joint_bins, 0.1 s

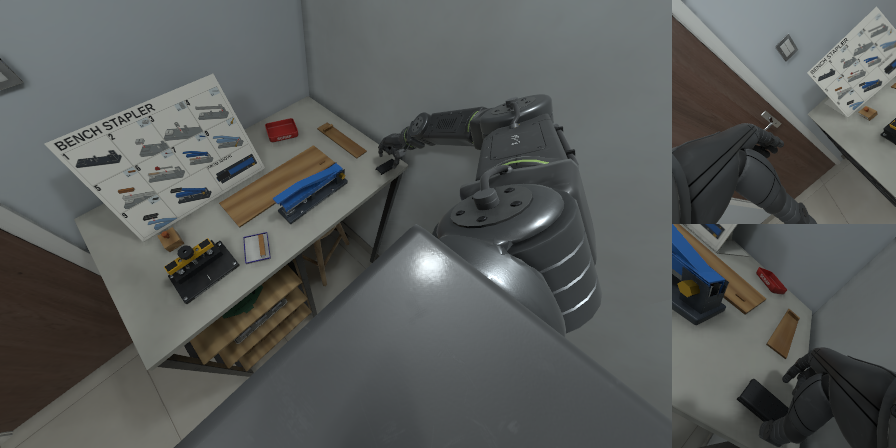R joints 43 72 -83 54 137 -19 -46, 455 -612 38, 0 1 -100, 99 -12 0, 35, tips 12 6 104, 12 72 105, 5 36 62, -8 34 55, -18 33 50. L joints 135 83 -117 122 -100 73 -139, 462 338 402, 0 0 -100, -100 0 0, 81, tips 13 10 103, 18 -89 104, 3 -90 105, -11 -90 102, -24 -88 86. Torso joints 868. Base. Camera 103 -47 674, 38 -36 -85, -68 -73 0

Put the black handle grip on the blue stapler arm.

122 126 133 126 133 130 121 95 128 133 128 128 125 128 128 128 128 128 128 128 128 128 128 128 128 128 128 128 128 128 255 128 128 128 128 128 128 128 128 128 128 128 128 128 128 128 128 128 128 128
